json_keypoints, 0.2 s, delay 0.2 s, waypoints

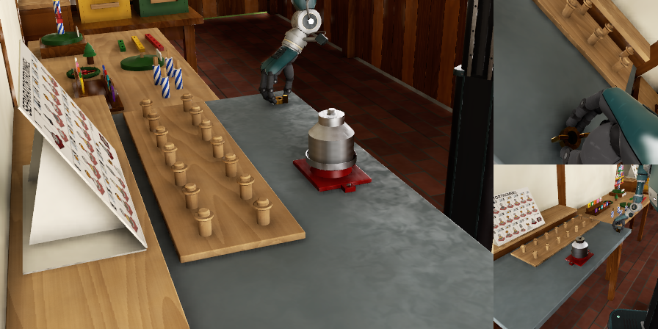R 160 -483 19, 0 -1 -100, 96 -29 0, 26, tips 15 24 124, 24 64 126, 6 65 126, -10 40 62, -21 40 56. Base. Camera 1467 656 615, -65 -63 -42, -68 73 -4
{"arm": {"points": [160.2, -481.6, 138.7, 137.9, -476.7, 18.7, 181.5, -489.9, 18.7], "thumb": [15.2, 24.0, 124.3], "index": [23.7, 64.3, 125.6], "middle": [6.2, 65.0, 125.6], "ring": [-10.0, 40.2, 61.6], "little": [-21.1, 40.1, 55.9]}, "base": [0.0, 0.0, 0.000]}

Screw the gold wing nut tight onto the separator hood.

{"arm": {"points": [174.6, -460.2, 189.8, 159.1, -458.6, 69.8, 189.3, -465.2, 69.8], "thumb": [16.1, 32.9, 122.6], "index": [23.2, 60.1, 124.2], "middle": [5.9, 60.9, 123.7], "ring": [-9.9, 41.3, 57.5], "little": [-21.0, 40.5, 52.9]}}
